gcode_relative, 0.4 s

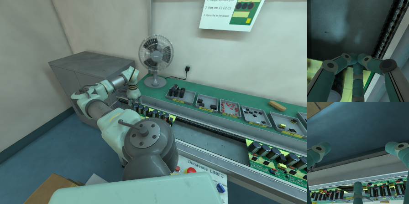R 472 -25 127, 32 22 -92, -13 97 19, 100, tips 0 -58 147, 50 29 147, -50 29 147. L -45 727 77, 0 0 -100, -25 97 0, 0, tips 0 7 147, 6 -4 148, -6 -3 147. Base. Head 84 38. Camera 11 108 607, 9 77 -63, 99 -10 2

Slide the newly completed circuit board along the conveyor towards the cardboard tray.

T1 G91 G1 X0.0 Y0.0 Z0.0 A0.0 B0.0 C0.0 S100.5
T2 G91 G1 X8.9 Y-5.3 Z-0.4 A0.0 B0.0 C0.0 S0.3
